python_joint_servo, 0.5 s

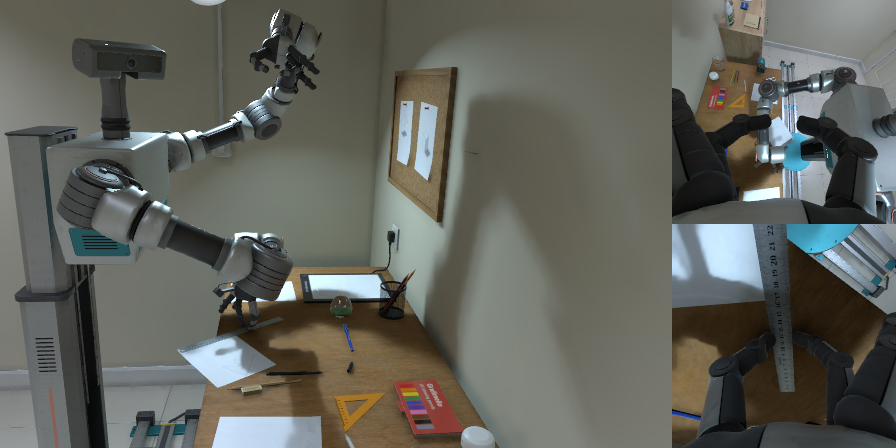R joints 65 3 -97 94 -115 84 149, 352 71 18, 0 -1 -100, -57 82 -1, 18, tips 0 -19 145, 23 103 129, 0 17 146, -23 102 129. L joints 106 29 -50 81 -49 89 -102, 424 54 715, -13 -82 -56, -99 5 16, 26, tips 0 23 129, 23 -103 129, 0 -21 130, -23 -103 129. Torso joints 690. Base. Camera 425 -1299 697, 12 96 -26, 99 -12 4
right.servo_j([1.142, 0.058, -1.694, 1.644, -2.015, 1.474, 2.600])
right.gripper.move(0.018)
right.move_thumb(0.000, -0.019, 0.145)
right.move_index(0.023, 0.103, 0.129)
right.move_middle(0.000, 0.017, 0.146)
right.move_ring(-0.023, 0.102, 0.129)
left.servo_j([1.853, 0.510, -0.868, 1.407, -0.854, 1.560, -1.785])
left.gripper.move(0.026)
left.move_thumb(0.000, 0.023, 0.129)
left.move_index(0.023, -0.103, 0.129)
left.move_middle(0.000, -0.021, 0.130)
left.move_ring(-0.023, -0.103, 0.129)
torso.move(0.690)
base.move(0.000, 0.000, 0.000)

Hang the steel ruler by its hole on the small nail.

right.servo_j([1.136, 0.128, -1.716, 1.880, -2.045, 1.531, 2.759])
right.move_index(0.023, 0.102, 0.129)
right.move_ring(-0.023, 0.103, 0.129)
left.move_thumb(0.000, 0.022, 0.129)
left.move_middle(0.000, -0.021, 0.131)
